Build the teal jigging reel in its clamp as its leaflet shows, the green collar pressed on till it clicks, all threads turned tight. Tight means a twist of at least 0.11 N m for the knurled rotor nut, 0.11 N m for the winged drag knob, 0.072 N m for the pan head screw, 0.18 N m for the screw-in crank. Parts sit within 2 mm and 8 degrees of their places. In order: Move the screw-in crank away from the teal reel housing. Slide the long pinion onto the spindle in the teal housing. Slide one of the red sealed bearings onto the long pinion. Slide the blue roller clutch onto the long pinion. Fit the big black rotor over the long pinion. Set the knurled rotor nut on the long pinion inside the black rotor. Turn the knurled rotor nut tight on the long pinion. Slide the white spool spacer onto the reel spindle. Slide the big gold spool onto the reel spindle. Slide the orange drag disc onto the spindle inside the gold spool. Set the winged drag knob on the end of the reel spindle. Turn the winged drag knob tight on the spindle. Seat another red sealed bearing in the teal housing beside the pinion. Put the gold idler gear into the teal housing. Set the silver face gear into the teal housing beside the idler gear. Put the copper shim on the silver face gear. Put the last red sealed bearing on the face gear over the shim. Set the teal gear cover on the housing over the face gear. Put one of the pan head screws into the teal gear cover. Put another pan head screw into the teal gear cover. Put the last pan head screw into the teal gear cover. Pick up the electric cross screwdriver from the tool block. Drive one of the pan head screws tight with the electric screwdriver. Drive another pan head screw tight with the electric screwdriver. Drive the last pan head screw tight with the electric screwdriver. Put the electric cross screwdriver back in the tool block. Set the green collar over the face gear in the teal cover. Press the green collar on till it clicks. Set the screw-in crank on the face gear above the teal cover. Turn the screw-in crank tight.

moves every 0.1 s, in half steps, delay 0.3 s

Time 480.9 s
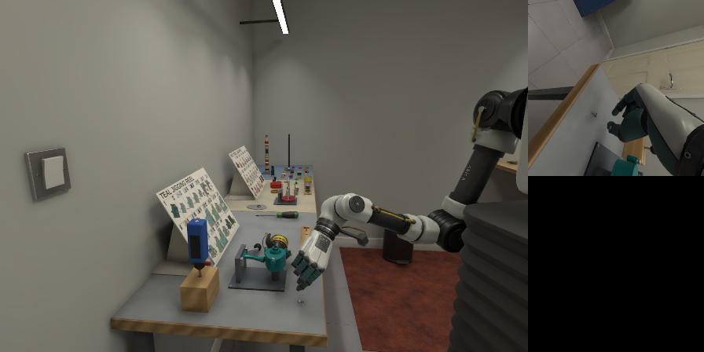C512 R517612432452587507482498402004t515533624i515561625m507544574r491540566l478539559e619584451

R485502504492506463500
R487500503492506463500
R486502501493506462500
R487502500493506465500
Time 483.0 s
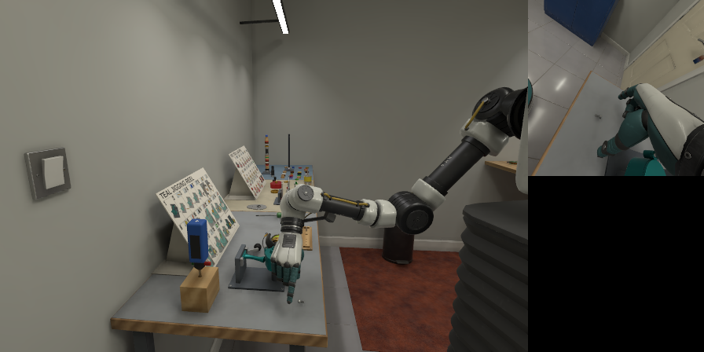C512 R513615433500600499474499404072t515488623i515606623m506544575r491540566l478539559e594571451

R502510499t500514501i500482496
R502516499t500512498i500484488
R502516499t500510492i501488485
R502510499t500513484i501489489
Rt500510485i501490495
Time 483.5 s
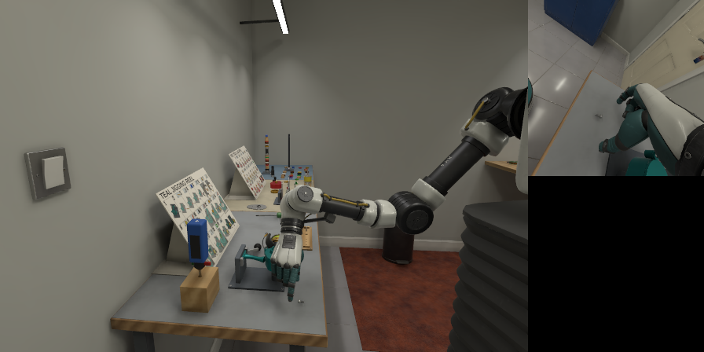C512 R513616433500600499474499404050t515501624i515587620m506544575r491540566l478539559e594571451

R503498498t501511490i501489499
Rt501511496i501490500
Rt501511499i500495500
Rt501509500i500497500
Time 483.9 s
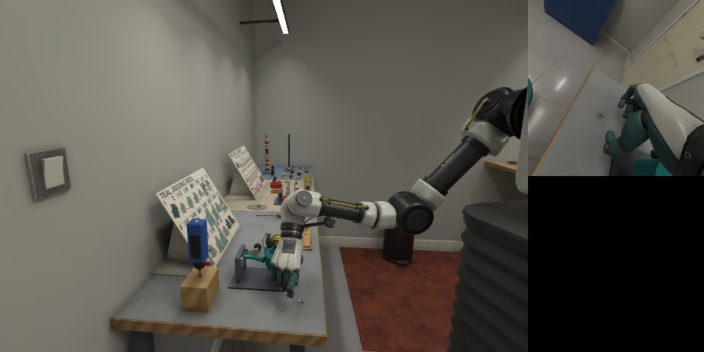C512 R513619433500600499474499404027t516516608i517572607m506544575r491540566l478539559e594571451

Rt501505500i500499500
Rt500500498i501492497m500500498r500500499l501500499
Rt501500500i500499500m499500500r499500500l501500501
Rt501503499i501496499m500500499l501500500
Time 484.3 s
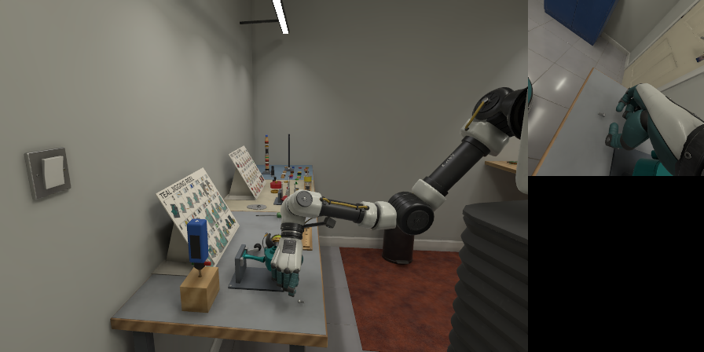C512 R513619433500600499474499404010t517529607i518564607m507544575r491540566l478539559e594571451

R502494499t500500501i499504502m500500501l500500501
Rt499500500
hold
Ri500501500
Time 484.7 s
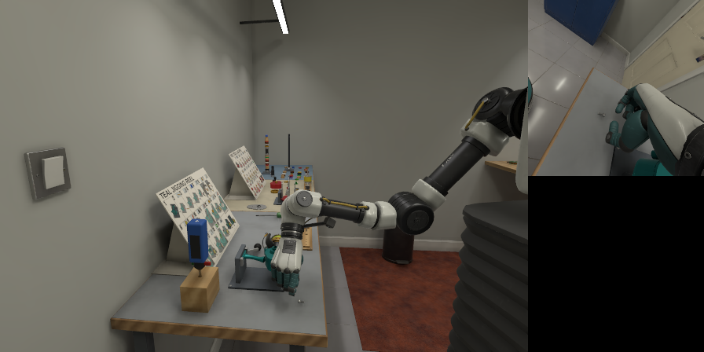C512 R513619433500600499474499404006t518531606i518560607m506544574r490540566l479539559e594571451

hold
R503500498500498500500
R506506495501490502500
R511512491501484502500
R513516490500482500500
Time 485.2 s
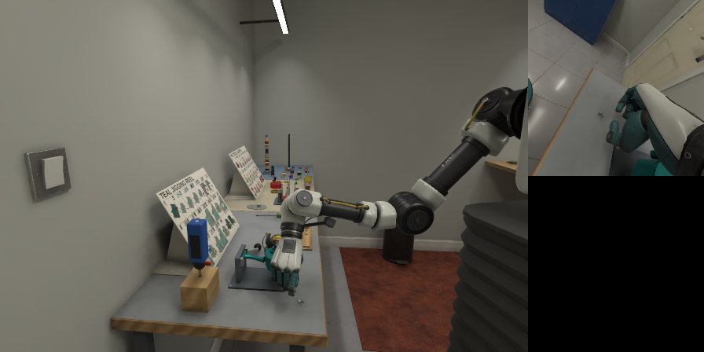C512 R513619433500600499474499403009t517530606i518564608m506544574r490540566l479539560e594571451

R513518490502482499500
R511516491502482499500
R510514493501484502500
R506512495501488502500
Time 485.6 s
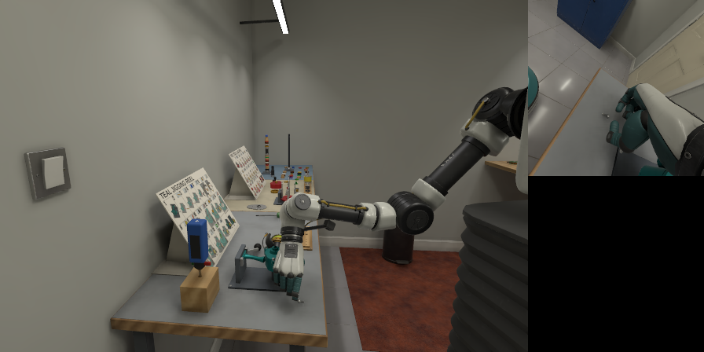C512 R514622431500600500485500401009t517530606i518564608m506544574r490540566l479539560e593570450

R505510496
hold
hold
hold
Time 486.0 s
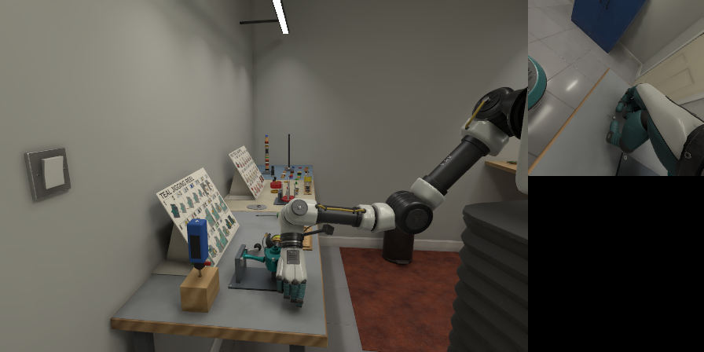C512 R516625431500600500494500400009t517530606i518564608m506544574r490540566l479539560e592570448

R502500499
R502502499
R502502499
R502502499
hold
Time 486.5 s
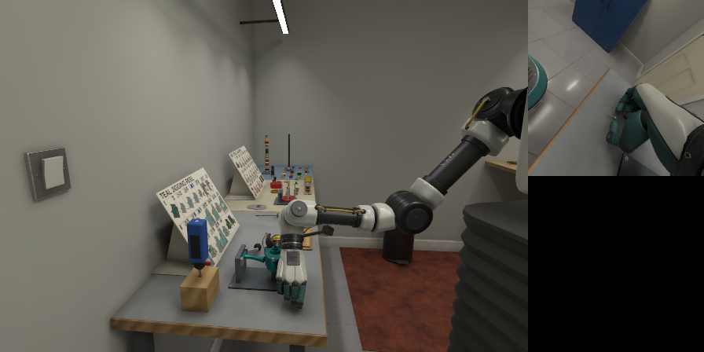C512 R516626431500600500493500400009t517530606i518564608m506544574r490540566l479539560e592570448

hold
hold
Rt500504500i500495500
hold
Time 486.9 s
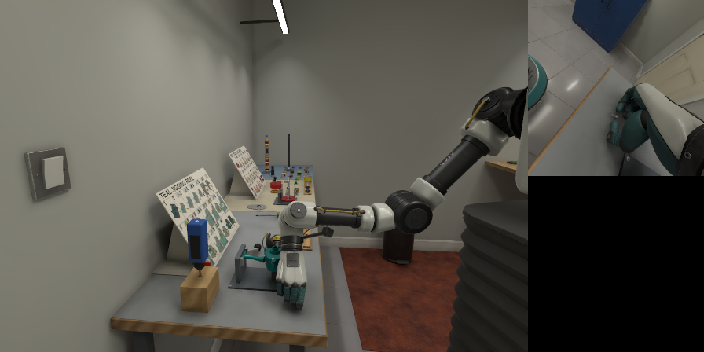C512 R515627431500600500493500400009t517530606i518563607m506544574r490540566l479539560e592569448

Rt500504500
Ri500495500
Rt500502500
Rt500497500i500495500
Ri500498500
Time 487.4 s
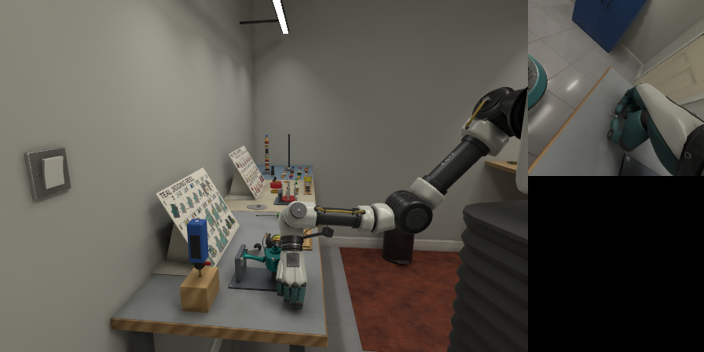C512 R515627431500600500493500400002t517534606i518558608m506544574r490540566l479539560e592569448

Rt500501499i500499499m500500499l500500499
Rt501505498i501498498m500500497r500500497l500500497
Rt501505499l501500497
Ri500497499m500500497r500500497
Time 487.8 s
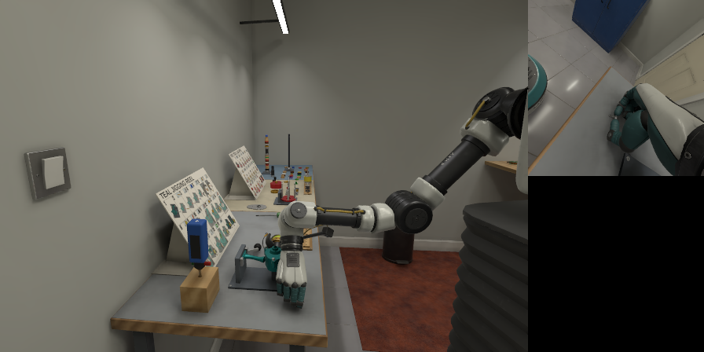C512 R515627431500600500493500400002t517533606i519555607m506544574r490540566l479539559e592569448

Rm500500497r500500497l501501498
Rm500500497l500500498
Rt500503499m500500497r500500497l500500498
Rm500500497r500501497l500501498
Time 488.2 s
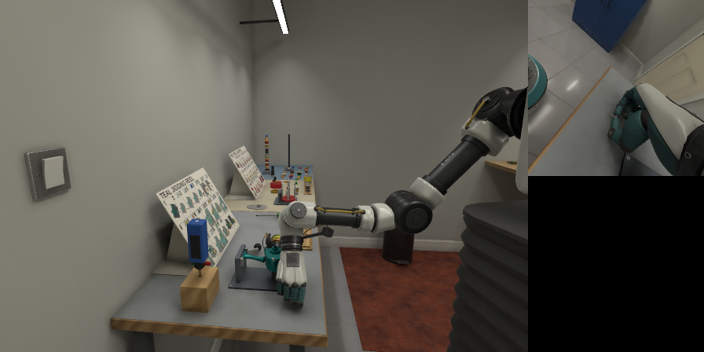C512 R515627431500600500493500400000t517535606i519554607m506544570r490540562l479540556e592569448

Rm500500497
R502494496
R502492496
R502488499m500501499r500501499l500500499
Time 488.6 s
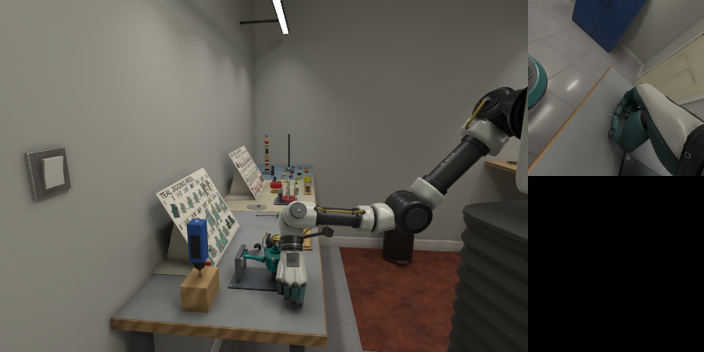C512 R515627431500600500493500400000t517535606i519554607m507544566r490541559l478541553e592569448

R502486499
R504480499
R506474498m500500501r500501500l501500500
R506468498
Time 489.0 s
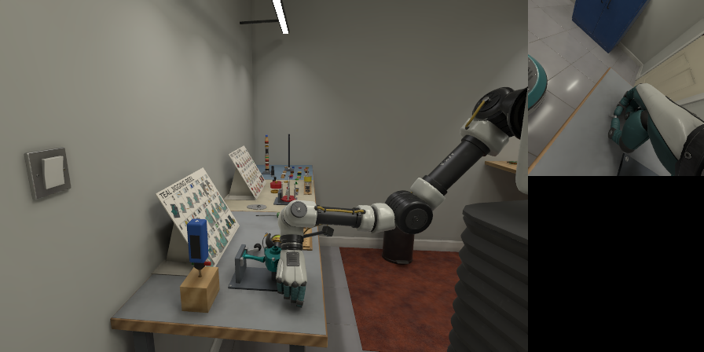C512 R515625431500600500493500400000t517536606i519554607m507545565r490541558l478541553e592570448

R506468498
R506478498
R504488499
hold
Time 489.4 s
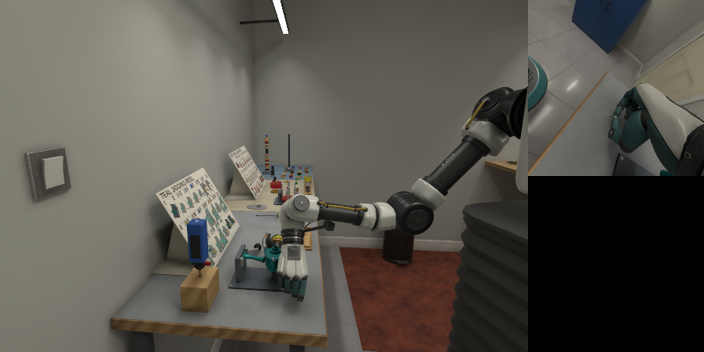C512 R516620430500600500493500400000t517536606i519554607m507545565r490542558l479541553e593570449

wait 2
R503480500
R506462501
R507450502
R508452504
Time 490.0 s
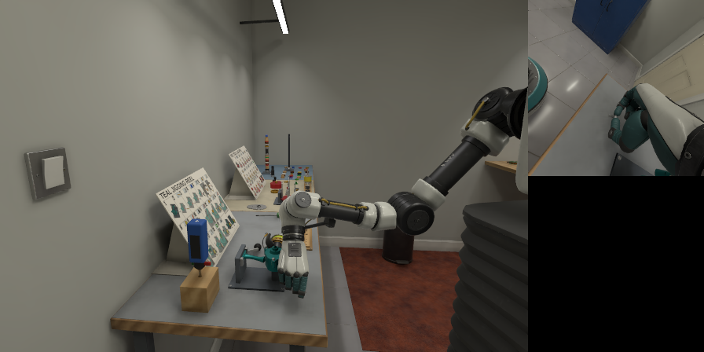C512 R517619430500600500493500400000t517536606i519554607m507545565r490542558l479541553e593571449

R508454507500504500500
R506456508500508500500
R507458510499516498500
R507458515499522498500
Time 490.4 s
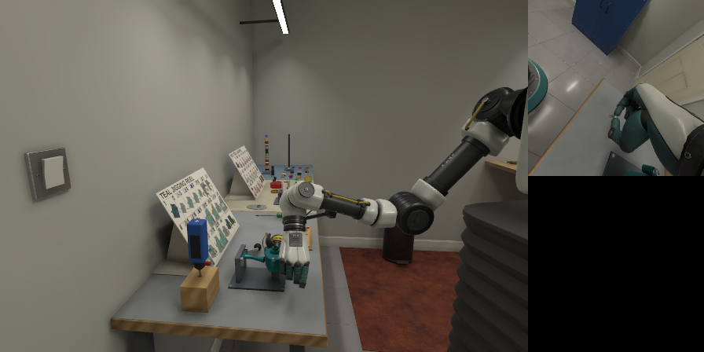C512 R517611431500600500493500400000t517536606i519554607m507545565r490542558l479541553e594571451

R507460520500528500500
R507460522500534500500
R506462524500538500500
R506464524500538500500
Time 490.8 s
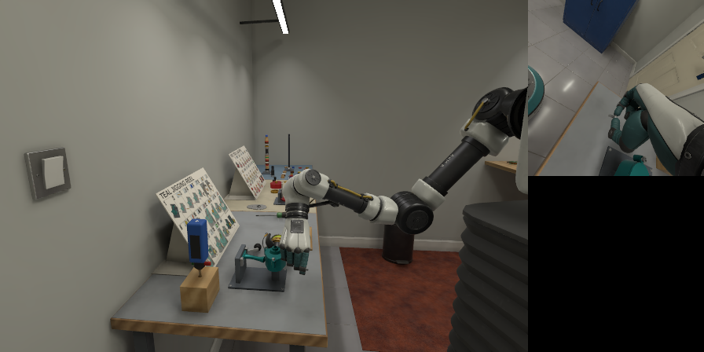C512 R518603434500600500481500402000t517536606i519554607m507545565r490542558l479541553e597572455

R506464524500538500500
R504466522500536500500
R504476515500524500500
hold
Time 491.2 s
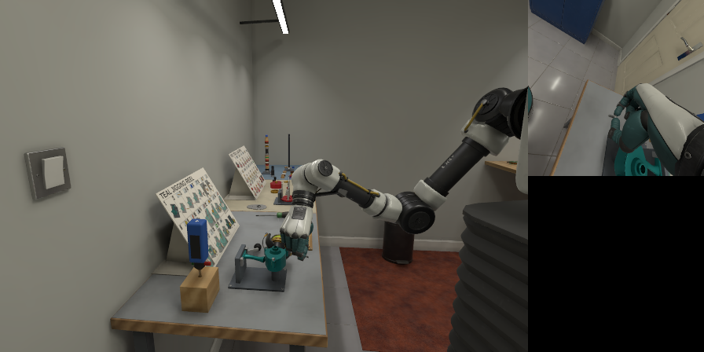C512 R519596439500600500458500409000t517536606i519554607m507545565r490542558l479541553e601574461

hold
hold
hold
hold
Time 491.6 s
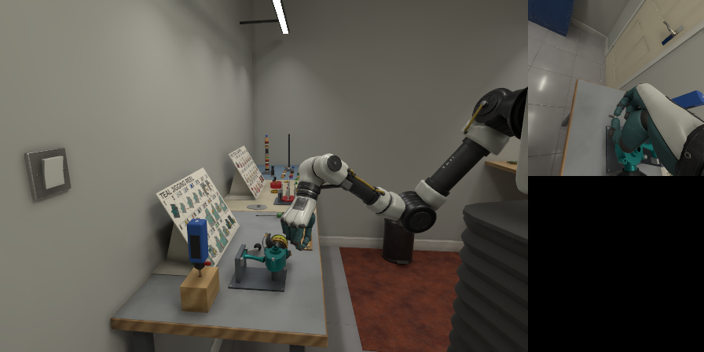C512 R520593442500600500445500416000t517536606i519554607m507545565r490542558l479541553e603575463

B500500501
R504496502 B500499503
R505498504500502500500 B500498505
R508498507500504500500 B500497507
R509498508500504500500 B500496509
R510496510501504502500 B500495511
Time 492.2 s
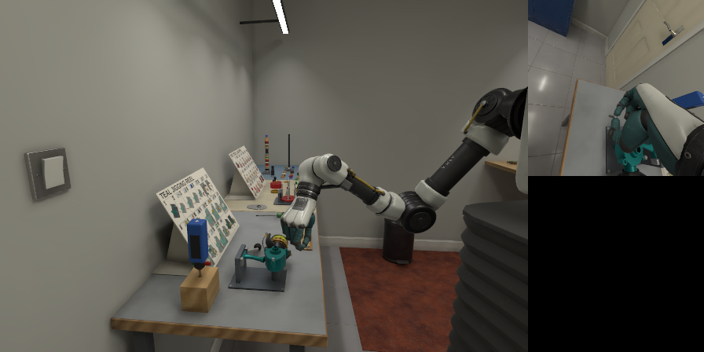C512 R520592441500600500446500416000t517536606i519554607m507545565r490542558l479541553e603575463

R511496511501506502500 B500494512
R513496513500506500500 B500494514
R513498517500506500500 B500494516
R515498516500508500500 B499493518
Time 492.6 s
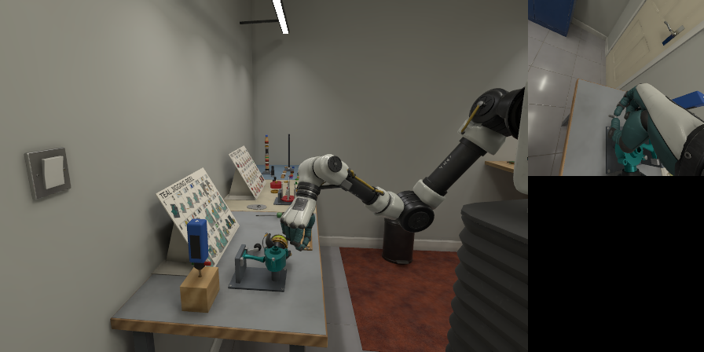C512 R519593441500600500446500416000t517536606i519554607m507545565r490542558l479541553e603575466

R516496518500508500500 B499492519
R516496521500510500500 B500491520
R517496522500510500500 B500491521
R517498522500510500500 B500491522
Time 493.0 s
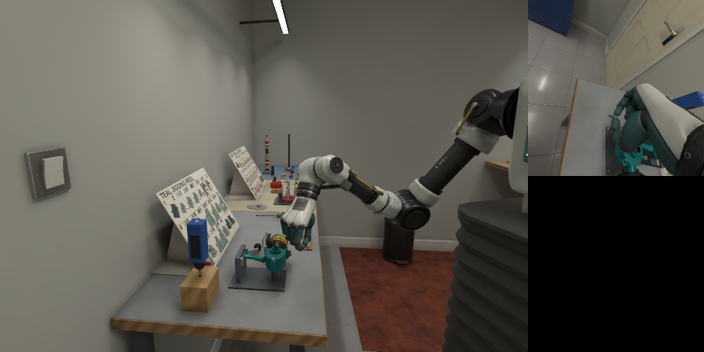C512 R520593441500600500446500416000t517536606i519554607m507545565r490542558l479541553e602576472

R519496521500508500500 B500490523
R520496523500510500500 B500490523
R518498524500510500500 B500490524
R520498525500510500500 B500490524
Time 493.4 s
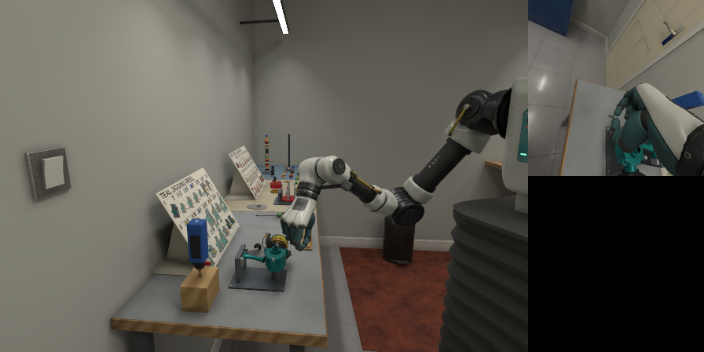C512 R520593441500600500446500416000t517536606i519554607m507545565r490542558l479541553e601575480

R520498523500510500500 B500490524
R518496524500510500500 B500490524
R520496523500510500500 B500490524
R518498524500510500500 B500490524
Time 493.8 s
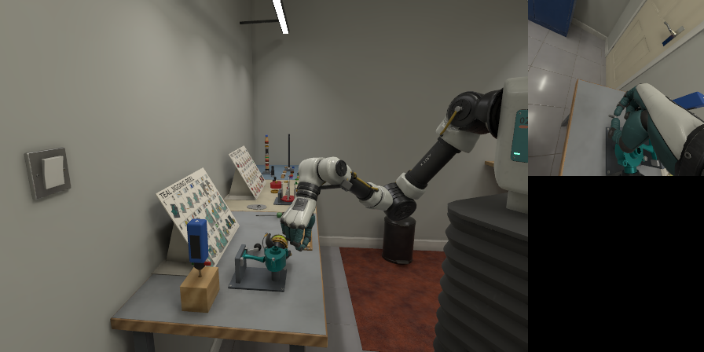C512 R519593441500600500446500416000t517536606i519554607m507545565r490542558l479541553e599573489

R518498524500510500500 B500490523
R517498522500510500500 B500490522
R516496521500510500500 B499491521
R516496518500508500500 B499492520
